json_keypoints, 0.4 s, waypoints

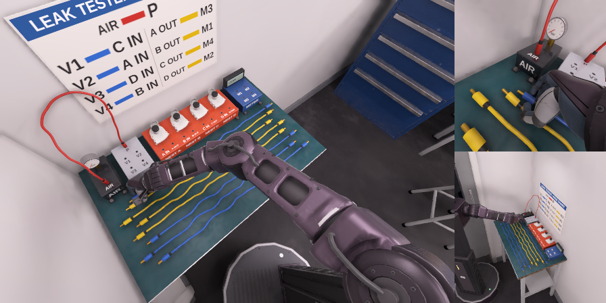R 537 -415 800, 22 37 -90, 75 -66 -9, 9, tips 15 24 90, 15 55 92, 5 37 62, -8 34 56, -18 33 50. Base. Camera 270 -212 1525, -7 -44 -89, -100 8 4
{"arm": {"points": [510.8, -458.8, 908.6, 525.7, -405.0, 801.4, 547.7, -424.2, 798.8], "thumb": [15.0, 24.1, 90.2], "index": [14.7, 55.0, 91.6], "middle": [5.4, 37.0, 62.3], "ring": [-8.4, 33.7, 55.6], "little": [-18.1, 32.7, 50.4]}, "base": [0.0, 0.0, 0.000]}

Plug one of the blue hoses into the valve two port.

{"arm": {"points": [511.0, -458.6, 907.1, 525.5, -404.7, 799.8, 548.2, -424.6, 797.2], "thumb": [14.0, 23.1, 90.2], "index": [14.6, 55.2, 91.7], "middle": [5.4, 37.0, 62.6], "ring": [-8.1, 33.7, 55.4], "little": [-17.8, 32.7, 49.7]}, "base": [0.3, -0.1, 0.000]}
